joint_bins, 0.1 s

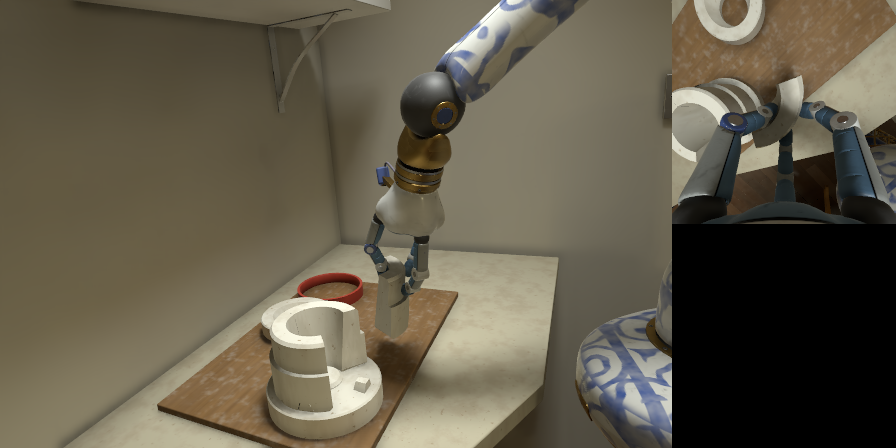R joints 7 5 15 123 -26 42 -157, 464 -17 159, 25 -23 -94, -97 -8 -24, 28, tips 0 -16 149, 19 15 148, -21 15 149. Torso joints 524. Base. Camera 385 602 420, 25 -93 -27, -97 -22 -11

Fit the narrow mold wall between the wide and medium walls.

121 131 131 123 127 139 145 23 128 128 128 128 128 128 128 128 128 128 128 128 128
